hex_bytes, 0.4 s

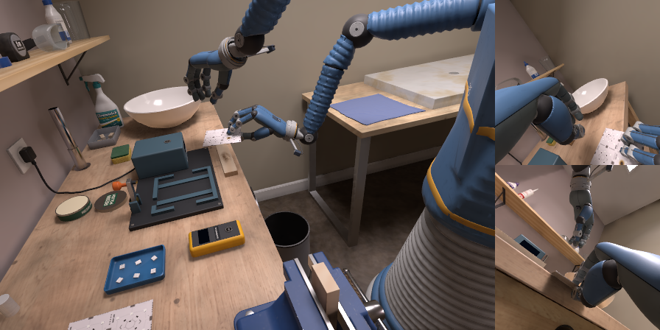R -116 471 1055, -94 33 10, -32 -95 3, 0, tips 26 61 197, 37 86 200, 7 87 199, -22 84 194. L -174 285 995, -32 91 28, 68 42 -60, 14, tips 27 -55 198, 37 -95 200, 7 -95 199, -22 -95 194. Camera 1337, -6 51 86, 99 12 0

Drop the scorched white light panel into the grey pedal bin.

7CF88772F80D7E37F3FFB8008008008008008008008008007FA7F27FC800800800800800800E83800800800800800800800800800800800800
